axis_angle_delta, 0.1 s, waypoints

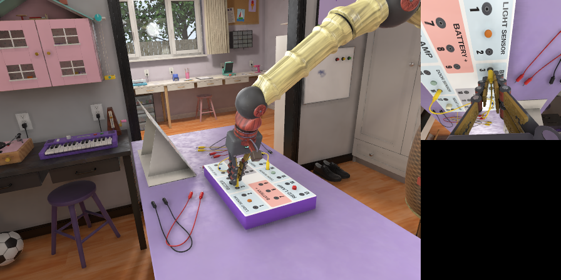R 821 -61 91, 10 -36 -93, 97 24 1, 10. Base. Camera 963 677 490, -8 -94 -34, -99 11 -6

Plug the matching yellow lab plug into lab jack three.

position: -0.1 -0.2 -1.5; rotation: 0.96 0.28 0.01 2.2; gripper: 0.6
base: 0.0 0.1 0.0
